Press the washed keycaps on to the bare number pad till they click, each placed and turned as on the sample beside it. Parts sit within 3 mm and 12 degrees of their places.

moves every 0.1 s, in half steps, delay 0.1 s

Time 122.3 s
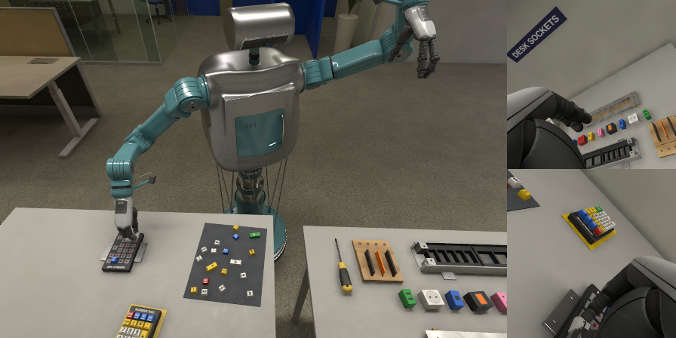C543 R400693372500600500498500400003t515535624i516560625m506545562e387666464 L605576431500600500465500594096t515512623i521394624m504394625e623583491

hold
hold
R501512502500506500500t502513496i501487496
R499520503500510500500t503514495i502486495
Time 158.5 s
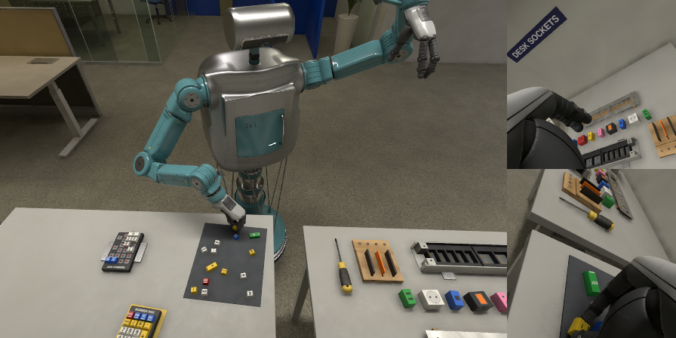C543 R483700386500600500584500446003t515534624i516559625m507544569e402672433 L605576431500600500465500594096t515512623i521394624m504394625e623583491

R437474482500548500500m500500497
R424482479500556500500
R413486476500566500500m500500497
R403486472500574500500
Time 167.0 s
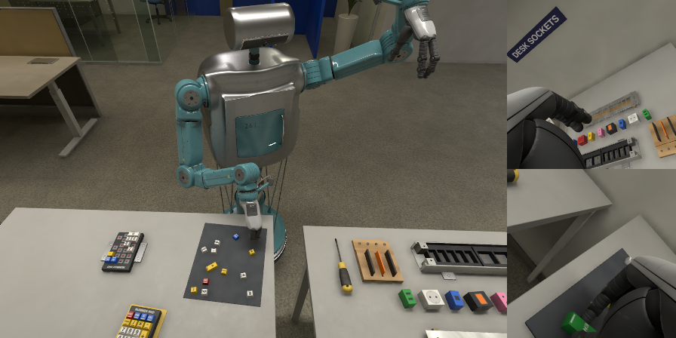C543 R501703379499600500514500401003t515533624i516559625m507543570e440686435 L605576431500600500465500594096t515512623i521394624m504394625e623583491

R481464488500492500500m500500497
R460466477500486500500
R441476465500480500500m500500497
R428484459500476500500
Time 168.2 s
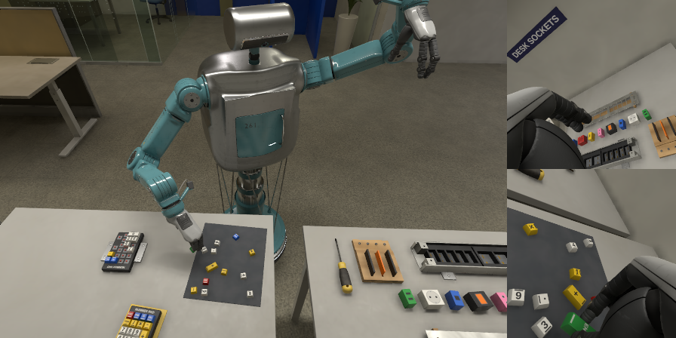C543 R447691360499600500572500430004t515533624i516559625m507545563e393664433 L605576431500600500465500594096t515512623i521394624m504394625e623583491

R368496503502454499500e451458520
R371500511500454500500e463464516
R376500519501454502500
R381502528501456502500
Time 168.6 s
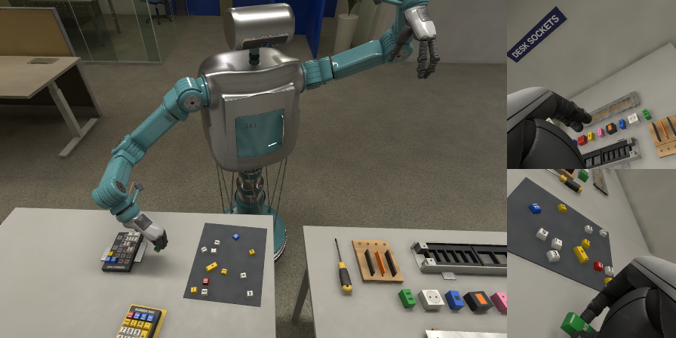C543 R422691361500600500589500454004t515533624i516559625m507545563e386658437 L605576431500600500465500594096t515512623i521394624m504394625e623583491

R389504533501460502500
R398506536501464502500
R411508538501468502500
R421510536501472502500
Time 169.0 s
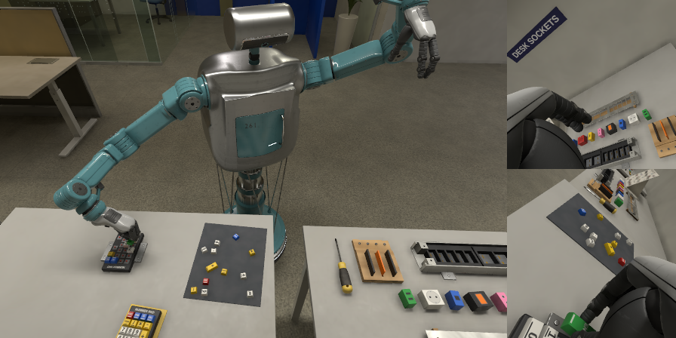C543 R399691368500600499598500480004t515533624i516559625m507545563e381652438 L605576431500600500465500594096t515512623i521394624m504394625e623583491

R434512533501476502500
R448512527501480502500
R471508518
Rt502511497
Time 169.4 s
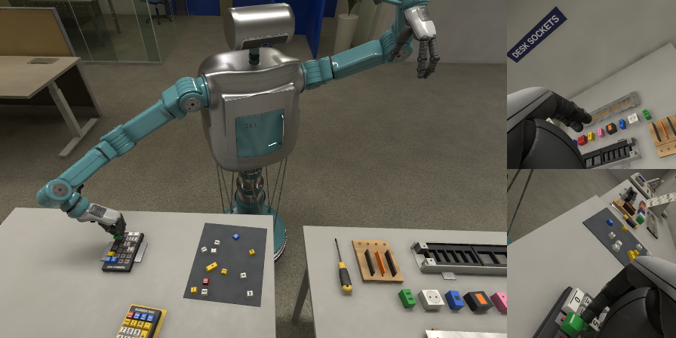C543 R386693374500600499600500496004t515533624i516559625m507545563e379648439 L604576431500600500465500594096t515512623i521394624m504394625e623583491

hold
hold
R500512500501502502500t503515495i502485495
R499522498501504502500t502517494i502484494
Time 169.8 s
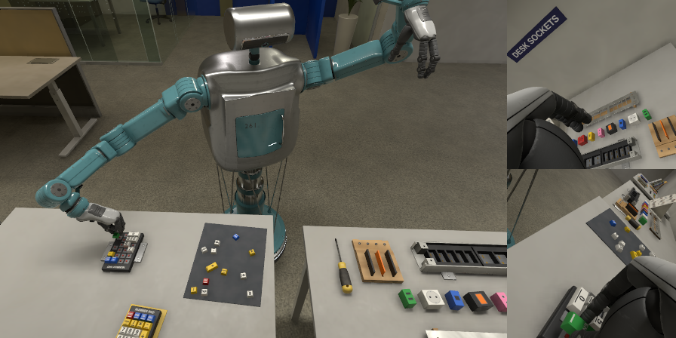C543 R385693374500600499600500496003t516534624i516559625m507545563e379648439 L605576431500600500465500594096t515512623i521394624m504394625e623583491

R499522498500504500500t502518494i502483494
R500516500
R501514502
R500514500
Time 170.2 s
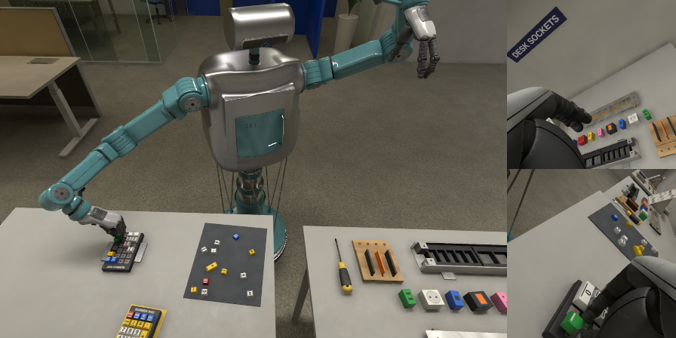C543 R385698374499600500600500494002t517535624i516559626m507545563e380650439 L605576431500600500465500594096t515512623i521394624m504394625e623583491

R500516500i503482493
R500520500
R500526500
R500530500
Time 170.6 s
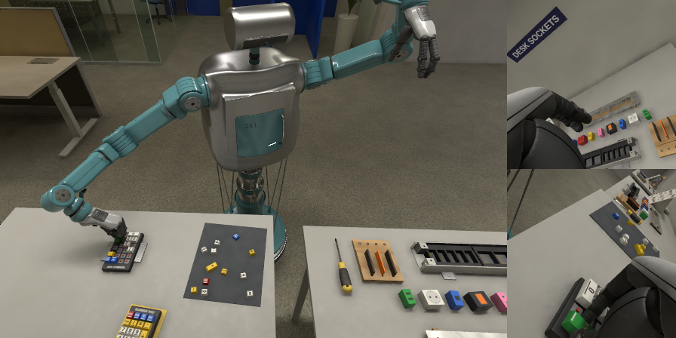C543 R385699374499600499600500494003t517534624i516559625m507545563e380650439 L605576431499600500465500594096t515512623i521394624m504394625e623583491

R498530501
hold
hold
R498514501
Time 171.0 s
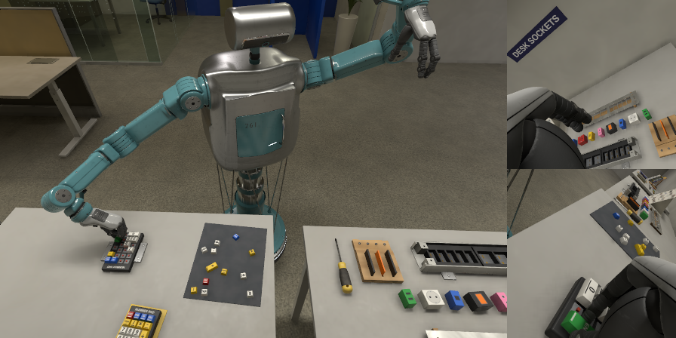C543 R386699374500600499600500494003t517533624i516558625m507545563e380650439 L605576431499600500465500594096t515512623i521394624m504394625e623583491

R498500501t500514496i502487495
R500494500t500505499i501495499
R500488500t500499500i500501500
R500476500t500498500i500501500
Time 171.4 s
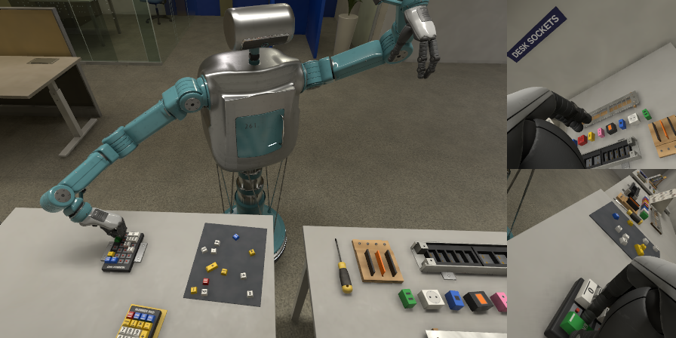C543 R385698374499600500600501494004t517533624i516559626m507545563e380650439 L604576430500600500465500594096t515512623i521394624m504394625e623583491

R504464500t501498500i500502500
R526468496500494500500t500496500i499505500m500500502
R551480492500488500500t499497500m500497504
R576488486502482499500m500499507
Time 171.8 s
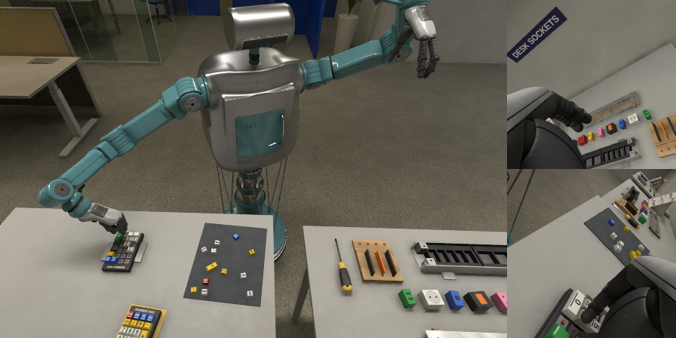C543 R389692374499600499600501496008t517530624i515562625m507544564e379649439 L604576431500600500465500594096t515512623i521394624m504394625e623583491

R594492485502480499500i500502500m500500504
R608494481500476500500t499500500m500500503
R617498480499474498500m499500502
R624504481499472498500m499500502
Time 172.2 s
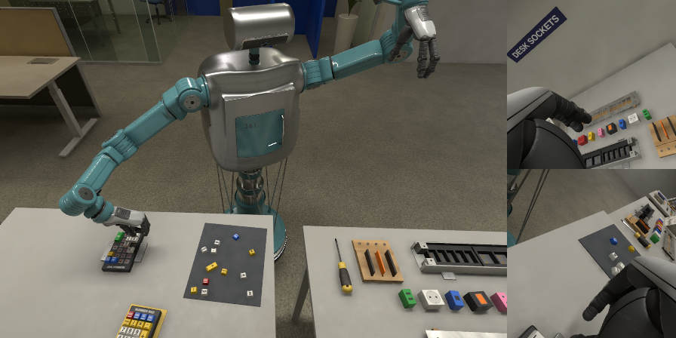C543 R413691370499600500599501515010t516529624i515565625m507543570e384651431 L605576431500600500465500594096t515512623i521394624m504394625e623583491

R627508479501472497500m500500502
R626512477501472497500m500500502
R623514479499472498500m500500502
R612518481500474500500m500500502
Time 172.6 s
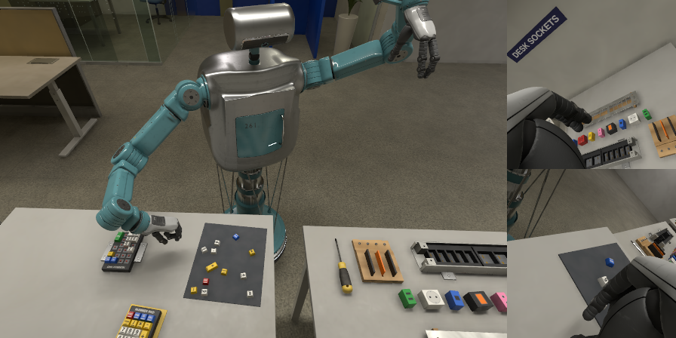C543 R436693366500600500594500533010t515529624i515565625m506543572e393655421 L605576431500600500465500594096t515512623i521394624m504394625e623583491

R600518484500478500500m500501502
R581520486499482498500
R562520490499486498500
R535514495
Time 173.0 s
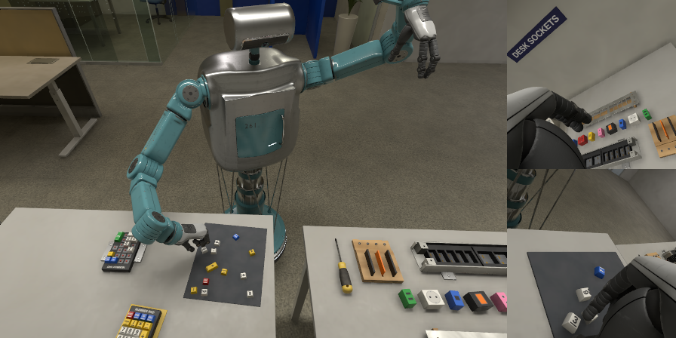C543 R456697362499600500588500547010t515529624i515565625m506543574e408659411 L605576430500600500465500594096t515512623i521394624m504394625e623583491

R512506497500498500500
hold
R498500501
hold
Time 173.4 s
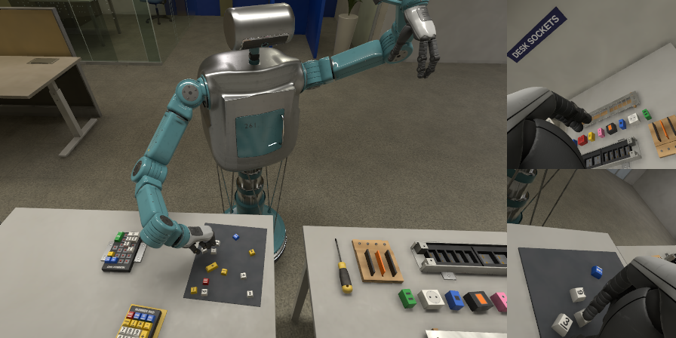C543 R459698362499600500587500549011t515529624i515565625m506543574e412660409 L604576431500600500465500594096t515512623i521394624m504394625e623583491

R499500503
R498506513500498500500
R496514521
R498520515
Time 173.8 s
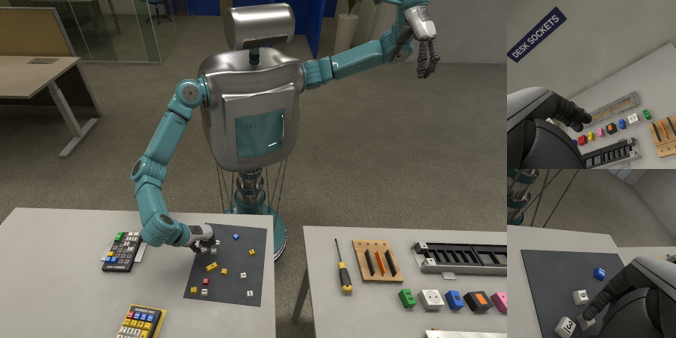C543 R459699364499600500587501550011t515529624i515565625m506543574e410661411 L605576431500600500465500594096t515512623i521394624m504394625e623583491

R499520505
R501518502
R500514500t500502500i500497500
Rt500505500i500495500
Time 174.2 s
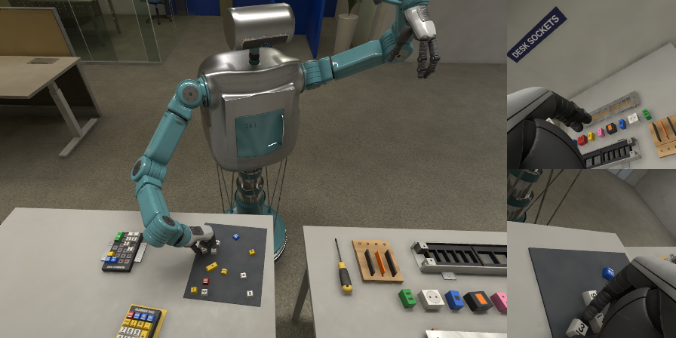C543 R459703365499600500587500550010t515529624i515565625m506543574e410662412 L605576430500600500465500594096t515512623i521394624m504394625e623583491

R500502500i500495500
Rt500504500i501495500
Rt499500500i500498500
Rt500504499i501495499
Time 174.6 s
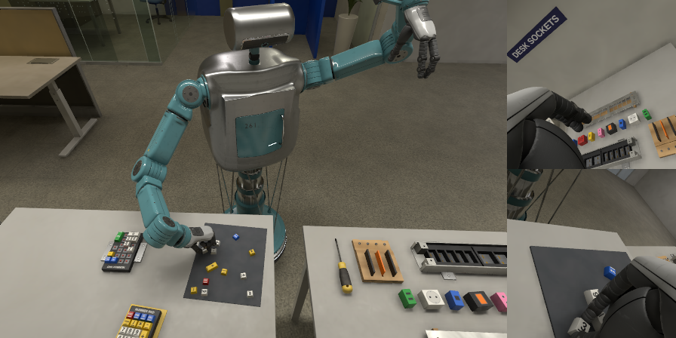C543 R459703365499600500587500550004t515533625i516560626m506543574e410662412 L605576431500600500465500594096t515512623i521394624m504394625e623583491

Rt501509497i501491497m500500497
Rt501512496i502489496
R500498500m500500497
R500486500t501512496i502489496m500500497
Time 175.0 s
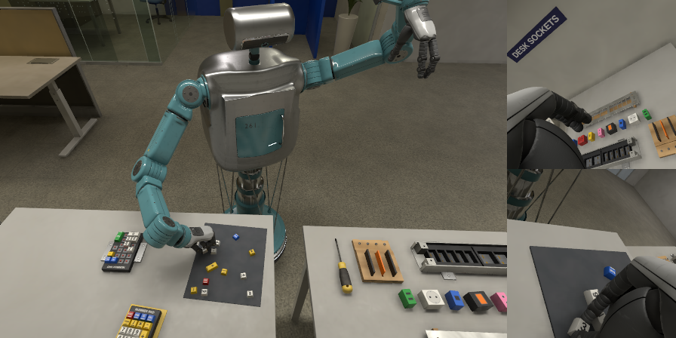C543 R459703365499600500587500550003t515534624i516559625m506544571e410662412 L605576431500600500465500594096t515512623i521394624m504394625e623583491

R497472499500502500500t501511497m500500497
R479462501500516500500m500500497
R458462504500536500500
R440470509499552498500m500500497
